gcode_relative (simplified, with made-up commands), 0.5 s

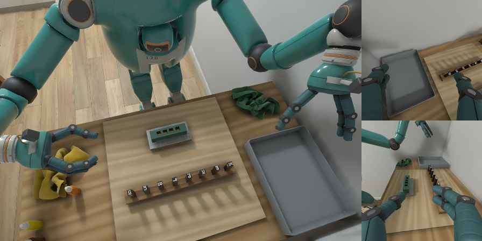R 490 -303 1057, 20 89 -41, 98 -18 9, 53, tips 0 -41 146, 12 29 147, -12 29 147. L 653 210 1130, 59 -32 -74, -47 -88 1, 126, tips 0 75 145, 12 -74 147, -12 -74 147. Base. Camera 722 -161 1551, -42 18 -89, 36 93 3

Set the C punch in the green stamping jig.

T1 G91 G1 X97.6 Y27.2 Z-51.3 A-6.3 B5.8 C3.9 S23.7
T1 M100 (thumb) 0.0 13.8 -1.9
T1 M100 (index) 0.0 -8.8 -2.0
T1 M100 (middle) 0.0 -8.8 -2.0
T2 G91 G1 X0.1 Y0.3 Z0.5 A0.2 B0.1 C0.0 S126.1
